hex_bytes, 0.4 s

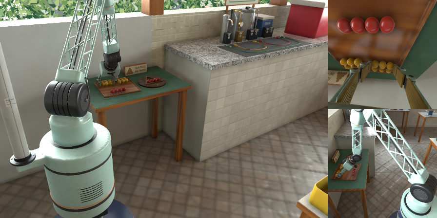R -391 761 1778, -27 75 61, -91 0 -40, 85. Base. Camera 1539, 2 48 88, 100 -3 0

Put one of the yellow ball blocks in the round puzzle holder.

7627B074586E8207D792C800800800
